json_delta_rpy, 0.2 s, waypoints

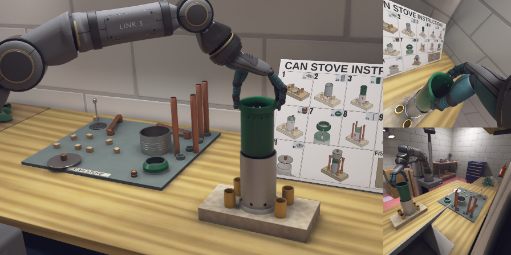R 460 -485 261, 14 1 -99, 33 -94 4, 66, tips 13 0 105, 18 79 105, 3 79 105. Base. Camera -417 -787 573, 83 43 -36, 44 -90 -5

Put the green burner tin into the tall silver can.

{"arm": {"position": {"x": -0.2, "y": 0.1, "z": -7.2}, "rotation": {"roll": 0.0, "pitch": 0.1, "yaw": 0.0}, "grip": 0.64, "thumb": {"thumb_x": 1.0, "thumb_y": 19.4, "thumb_z": 0.6}, "index": {"index_x": -1.3, "index_y": -13.2, "index_z": 1.0}, "middle": {"middle_x": 0.0, "middle_y": -6.1, "middle_z": -0.6}}, "base": {"forward": -0.1, "left": -0.1, "turn_left": 0.0}}
